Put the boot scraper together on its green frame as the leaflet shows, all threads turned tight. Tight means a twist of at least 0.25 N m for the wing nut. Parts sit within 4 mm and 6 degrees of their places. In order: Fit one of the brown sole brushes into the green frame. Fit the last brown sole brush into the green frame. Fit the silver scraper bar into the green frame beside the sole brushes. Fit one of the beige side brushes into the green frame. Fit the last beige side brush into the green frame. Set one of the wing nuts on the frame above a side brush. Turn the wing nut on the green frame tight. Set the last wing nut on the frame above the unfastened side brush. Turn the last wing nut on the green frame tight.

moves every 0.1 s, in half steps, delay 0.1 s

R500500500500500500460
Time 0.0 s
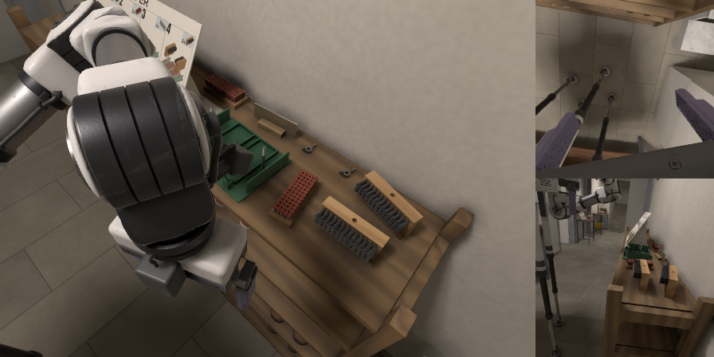C552 R485594281500600501593500464110e442562357

R492504511
R480510528
R465516554500498500500
R451522578500496500500
R440528595500496500500e412524580
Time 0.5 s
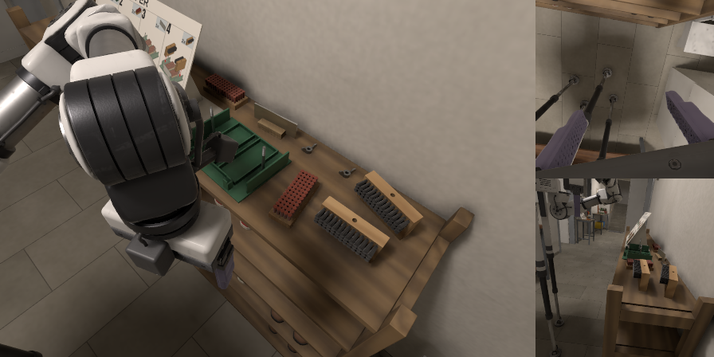C552 R480596289500600501594500465083e438564362

R434532603500496500500e387512580
R435532601e385518570
R439528592e384510556
R452522572499498502500e399502537
R465516552
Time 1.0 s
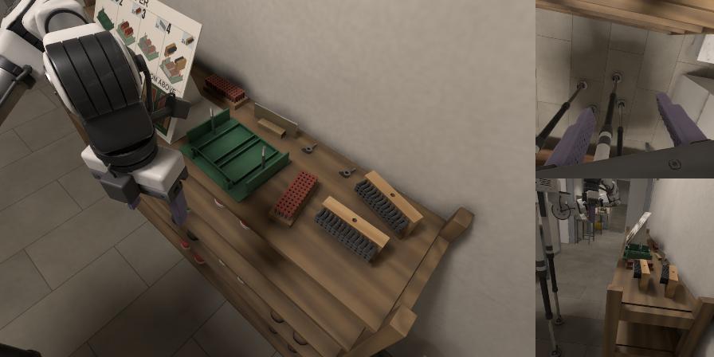C552 R464604313501600500594499467070e411569380

R481510531502498501500
hold
R499500502
hold
hold
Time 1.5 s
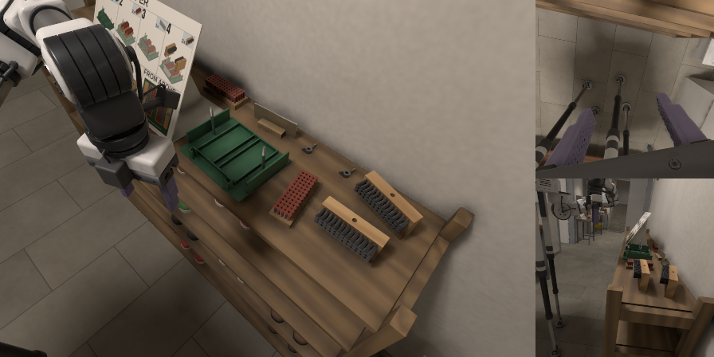C552 R460605318500600501595500468070e400570383

B501498499
B502494495
B504488489
B507481483
B509475478
B510469473
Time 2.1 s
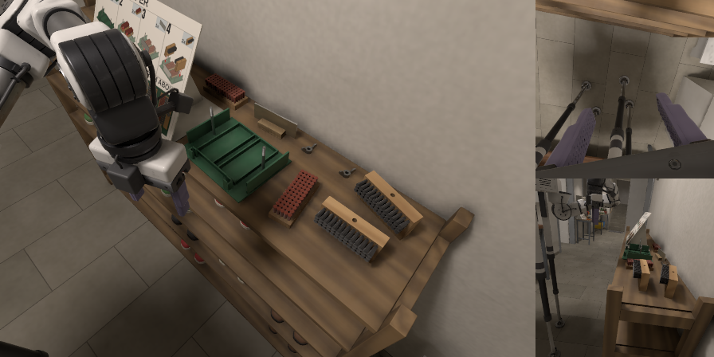C552 R466605316500600501594500466070e409570382

B512465469
B513461466
B514458463
B514456462
B514456461
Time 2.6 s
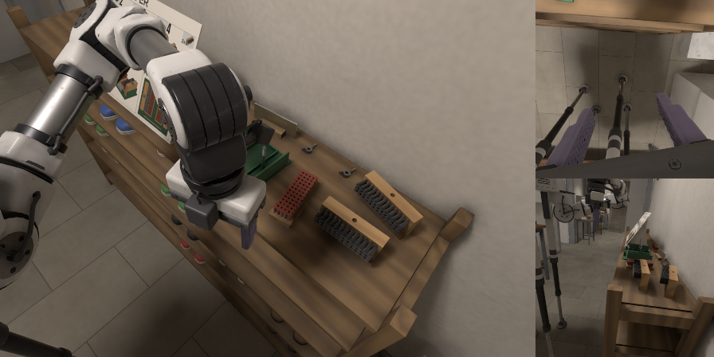C552 R493605302500600501590500455070e443570374

B514456461
B514457462
B514459464
B513463467
B511467470
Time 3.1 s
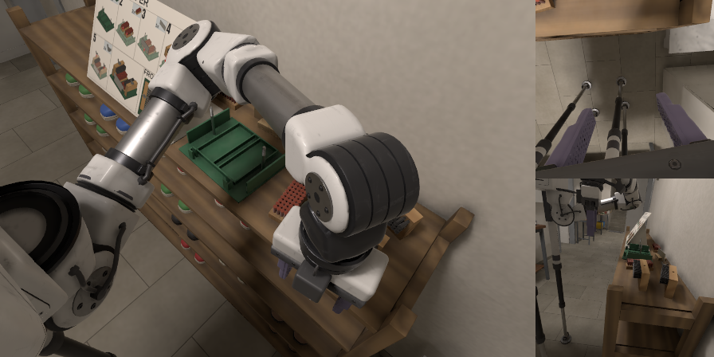C552 R524606282500600501583500444070e484570360

B509471475
B508477479
B506483485
B504489490
hold
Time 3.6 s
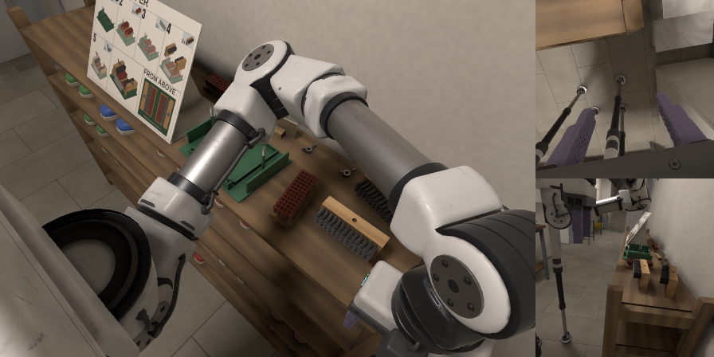C552 R541606267500600501577500437070e508570348

hold
hold
hold
hold
hold
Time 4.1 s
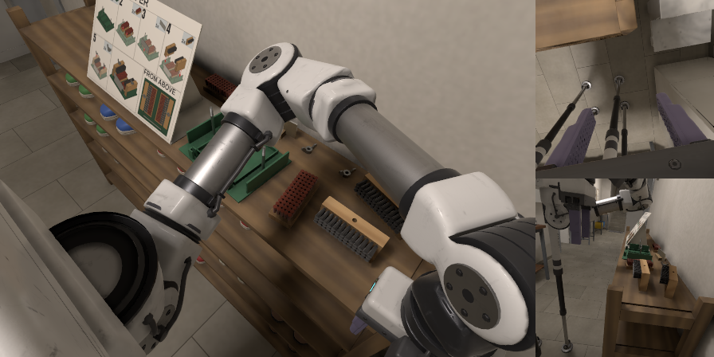C552 R542605266501600501577500436070e510570347

hold
hold
R495506522
R490512549500498500500e447504534
R484522583500496500500e409506553
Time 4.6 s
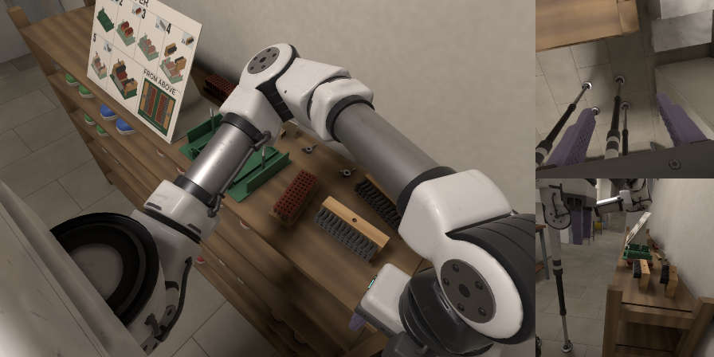C552 R542606268500600501577500436070e509570348

R479526604500496500500e382506558
R475532620500496500500e364516558
R474532628500494500500e349510546
R472534630500494500500e355520533
R472534630500494500500e359514517
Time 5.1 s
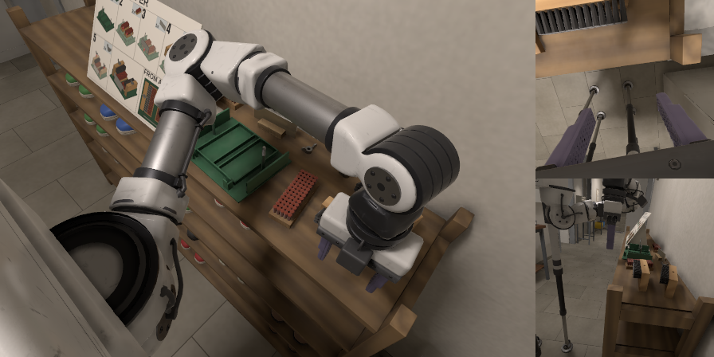C552 R536614297500600500580500440070e478573361

R472534630e370522508
R474534632502496500500e387526500
R474534630502494500500e396514491
R475536626502494500500e411512487
R476542612502496500500e433524490
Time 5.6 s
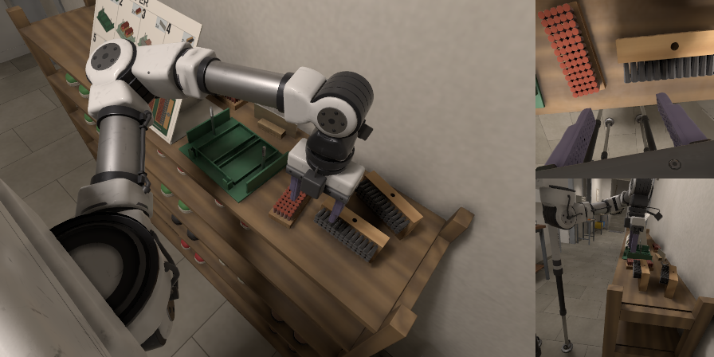C552 R528623330500600500582500443070e446579362

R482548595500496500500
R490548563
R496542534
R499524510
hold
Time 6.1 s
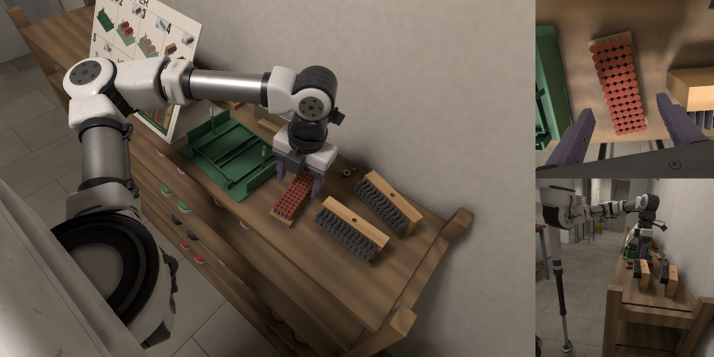C552 R524634347500600499584499445070e435586360

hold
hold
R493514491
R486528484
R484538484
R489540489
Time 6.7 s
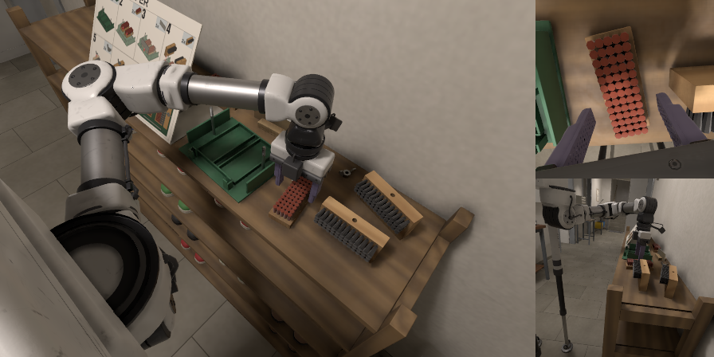C552 R523637346500600500584500445070e433588360

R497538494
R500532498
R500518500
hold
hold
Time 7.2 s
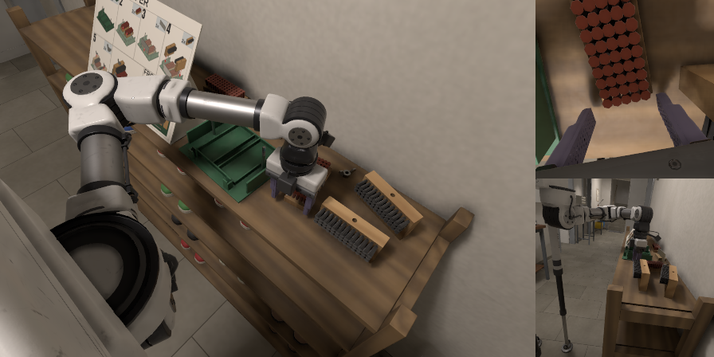C552 R521645344500600500584500445070e432592360

hold
R512500516
R525500529
R532502538
R532502538
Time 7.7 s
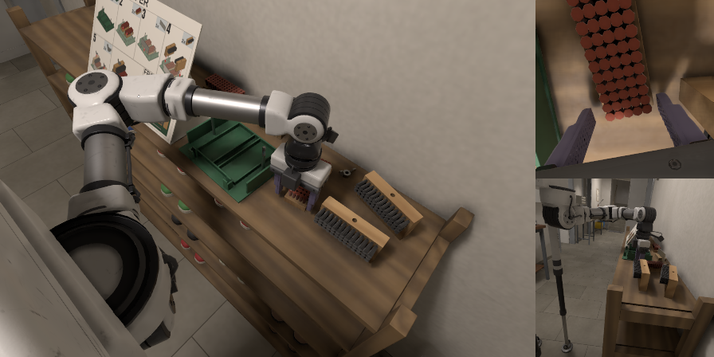C552 R524645348500600500584500445070e434592361

R530500536
R526500531
R518500520
hold
hold
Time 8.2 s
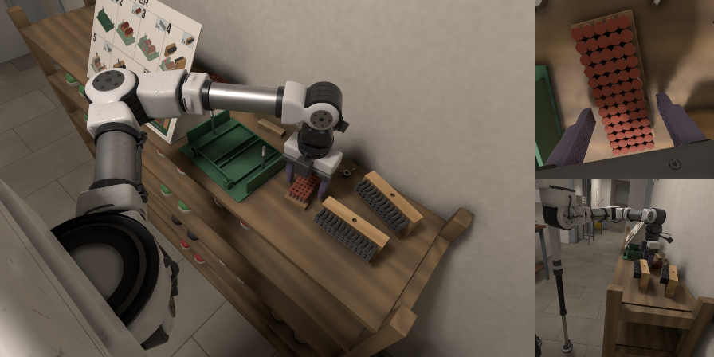C552 R531645356500600500583500445070e440592363

hold
R500500500500500500460
R500500500500500500460
R500500500500500500460
R500500500500500500460
R500500500500500500460
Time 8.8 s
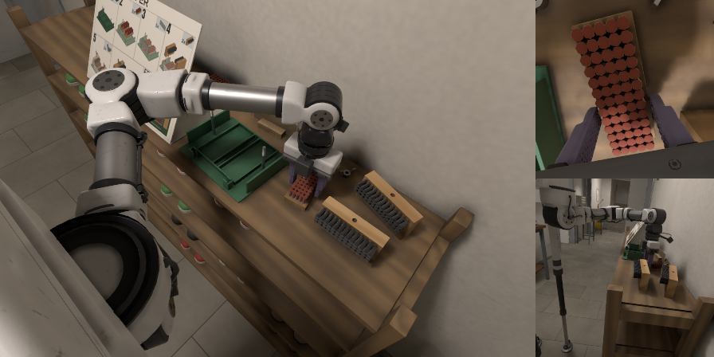C552 R530645356500600500583500445049e440592363

R500500500500500500490
R500500500500500500490
R500500500500500500490
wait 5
R498476500
R496446501
R487416504
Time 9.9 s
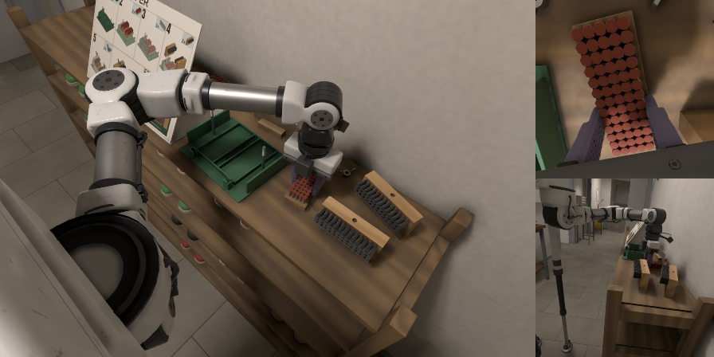C552 R530644356500600500583500445043e440591363

R471400509500504500500
R444398515500510500500e447436473
R416408524500512500500e422438460
R391430531500514502500e400452447
R379456536500518502500e391466436
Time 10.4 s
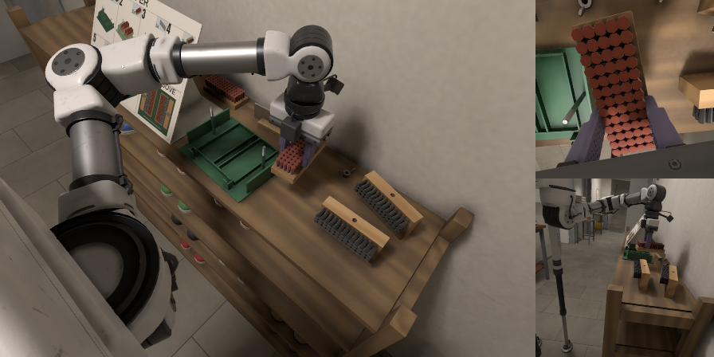C552 R520620359500600500580500441043e430578357

R379482537500518502500e395490437
R389498537500514500500
R414508530500510500500
R443508521500508502500
R472506511
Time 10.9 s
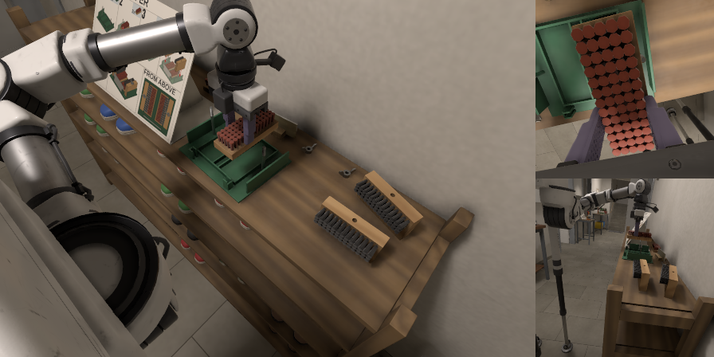C552 R491615367501600499572499431043e406578342

R492502503
hold
hold
R509516507500500496500
R516534514499500492500
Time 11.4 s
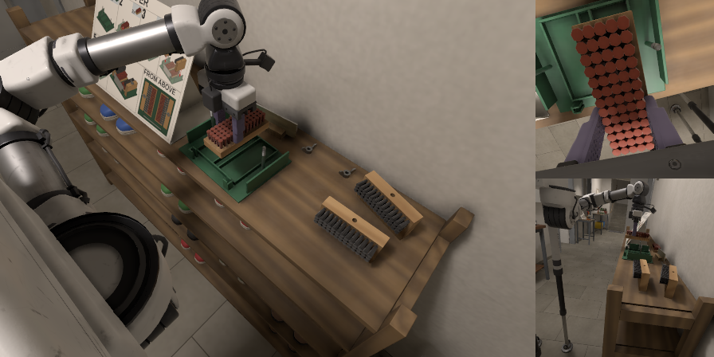C552 R488616368499600499571500429043e404579341

R524554519499500490500
R524562521499500492500
R520566517501500494500
R513562512501500494500
R505552505
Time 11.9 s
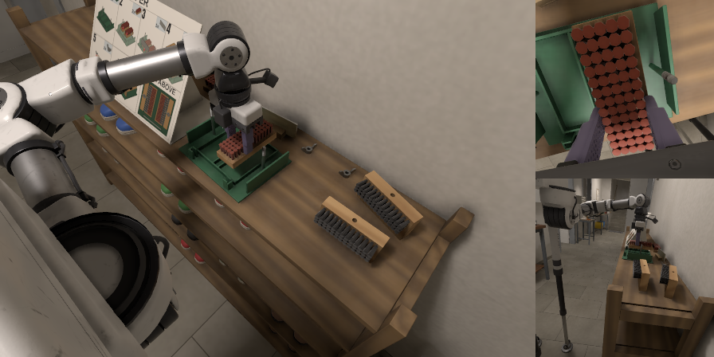C552 R493631373506600499570495429043e405588344

R502540502
R500528500
R500518500
R496508500
R492504499500500502500
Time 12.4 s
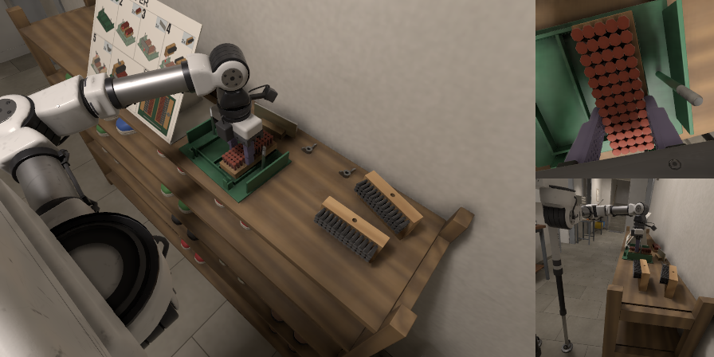C552 R493640373507600499570494429043e404594344

R494508499501500506500
R500512500501500510500
R502516500501500510500
R502516500501500508500
R502510500
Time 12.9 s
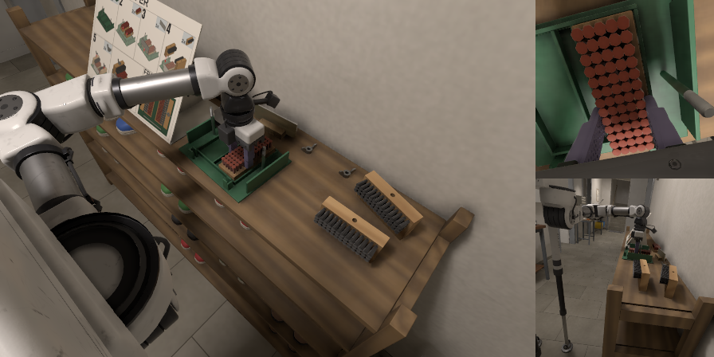C552 R493643373501600499570499429043e406593345

R502504500502500502500
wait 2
R502502498
R507502495
R509502491
R509502489
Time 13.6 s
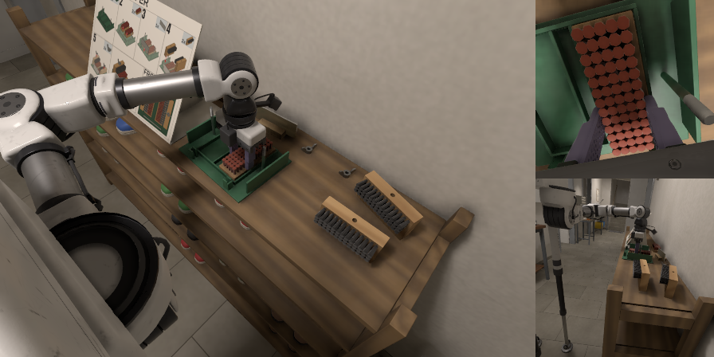C552 R493643373500600500571500429043e407592346

R512504487
R516504484
R519504480
R502500498498500498500
R498502502
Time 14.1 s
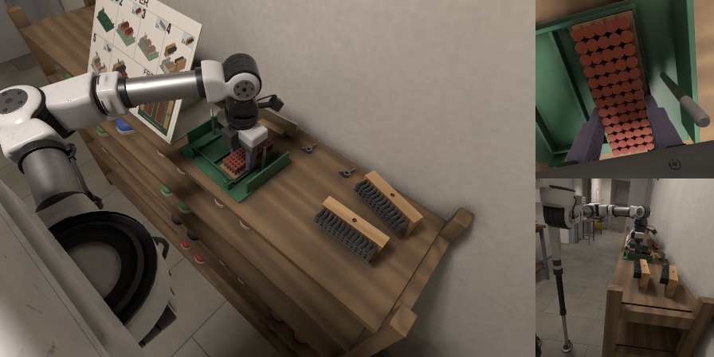C552 R494643372498600502571503429043e408591347

hold
hold
hold
hold
R502502498498500500500
R505504495
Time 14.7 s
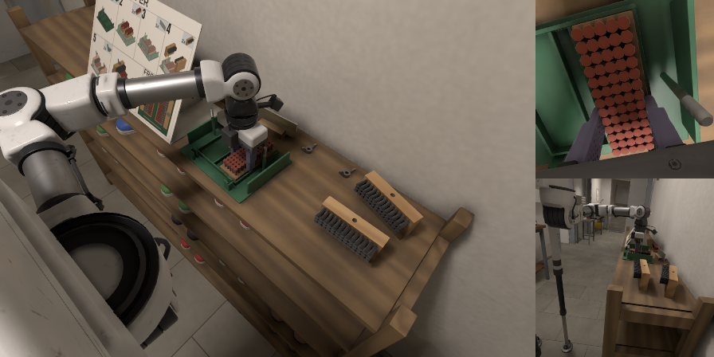C552 R494643372499600501571501429043e407592346

R507504491
R511502489
R514504486
R516504482
R519504478
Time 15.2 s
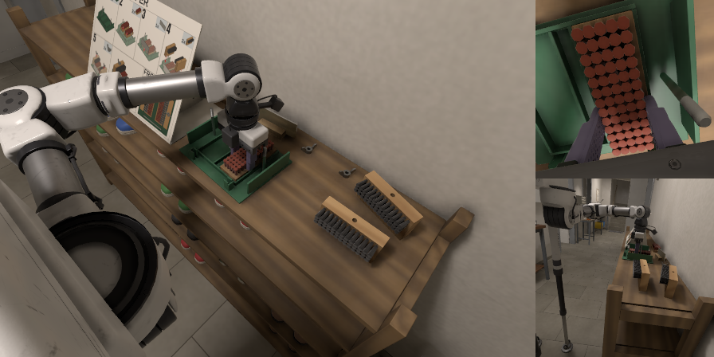C552 R494643372498600502571503430043e408591347

R521504476495502495500
R523504477
R523504475
R526504473
R526504473
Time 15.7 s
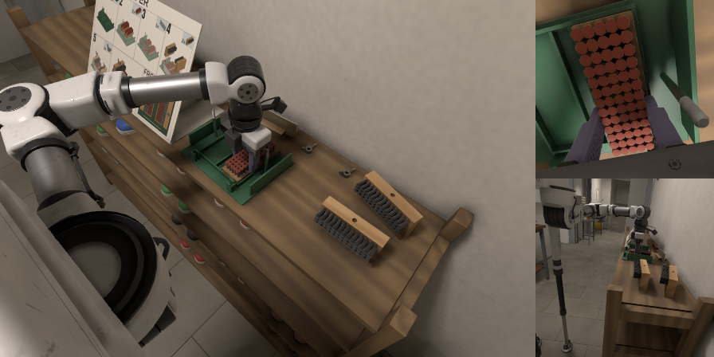C552 R495643371497600502571504430044e409591348

R526504473
R528504471
R528504471
R528504471
R525504473
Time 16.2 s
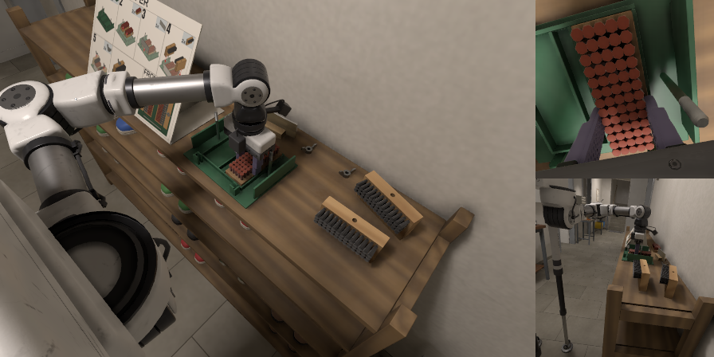C552 R497643369497600503571504430044e411590349

R519504478
R514504486
hold
hold
R507504493496504498515
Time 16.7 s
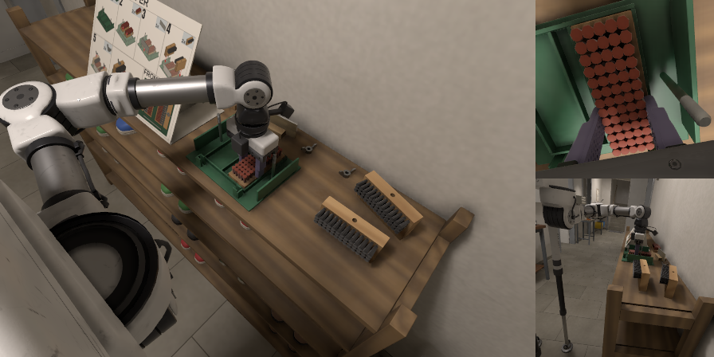C552 R499643367498600501571502430043e411591349

R502504496
hold
hold
hold
hold
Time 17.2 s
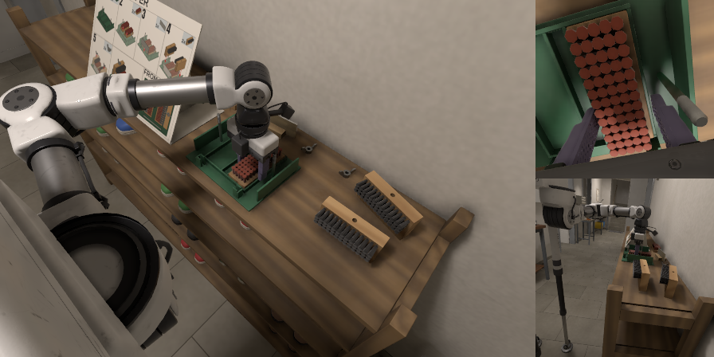C552 R499643367499600500570501429058e411591349

R500502502
hold
hold
hold
R500478502
R500450502500498500500
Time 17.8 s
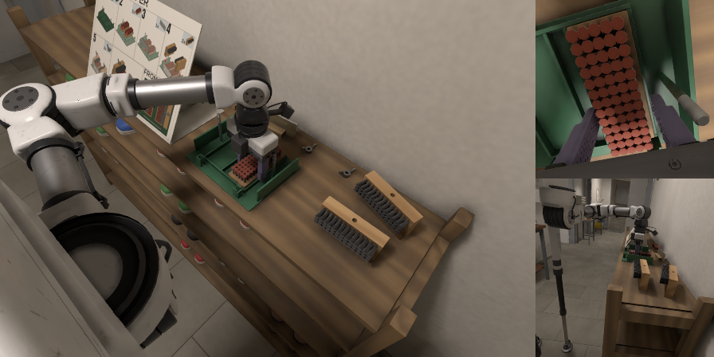C552 R499643367499600500570500429058e411592349

R497420510502492500500
R493408525504482502500
R488424561510456503500
R482454595518430504500
R478482616522414503500
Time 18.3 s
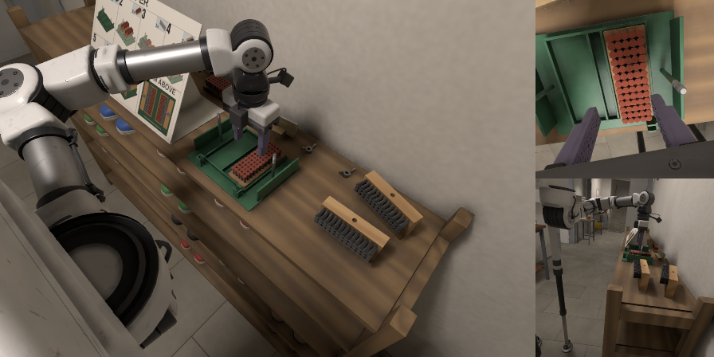C552 R498625373498600503580503440058e412581348

R475498622524410501500
R475506624527408497500
R475506624531408496500
R477508624531410492500
R477512622534414488500
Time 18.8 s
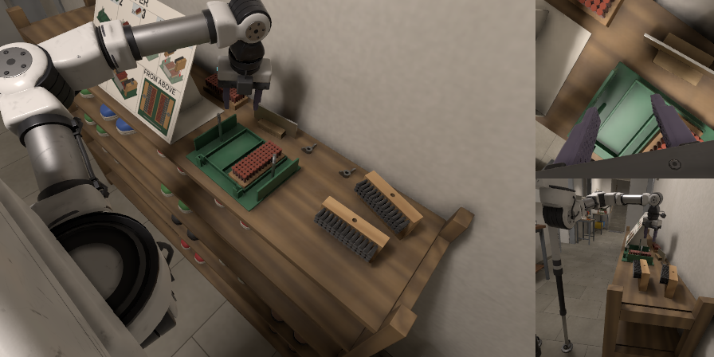C552 R491623403489597519598508516058e417574350

R478528614532420486500
R480544598530430488500
R488550565521454491500
R494548532511478495500
R499530510
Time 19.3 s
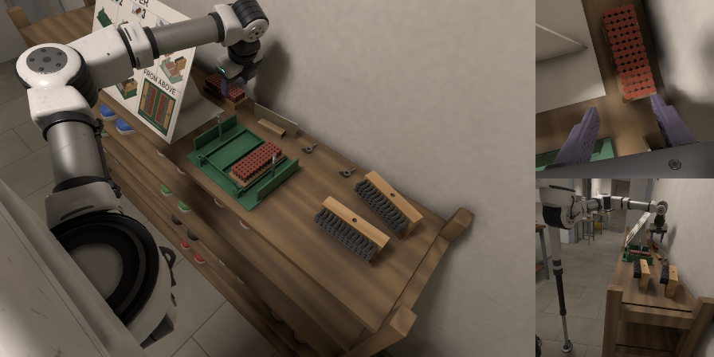C552 R486631429481592533569488571058e424578354

hold
R500502500502500500500
hold
hold
hold
